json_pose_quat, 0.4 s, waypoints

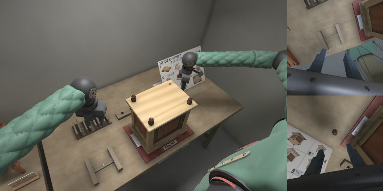R 674 -294 210, 0 0 -100, -72 70 0, 56. L 579 318 374, 0 0 -100, -56 -83 0, 44. Base. Camera 128 362 998, 57 -36 -74, -53 -85 1
{"right": {"position": [0.674, -0.294, 0.210], "rotation": [0.002, 0.389, -0.921, 0.000], "gripper": 0.056}, "left": {"position": [0.579, 0.318, 0.374], "rotation": [0.000, -0.956, 0.294, 0.000], "gripper": 0.044}, "base": [0.000, 0.000, 0.000]}

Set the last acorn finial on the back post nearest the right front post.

{"right": {"position": [0.673, -0.296, 0.055], "rotation": [0.002, 0.423, -0.906, 0.000]}}
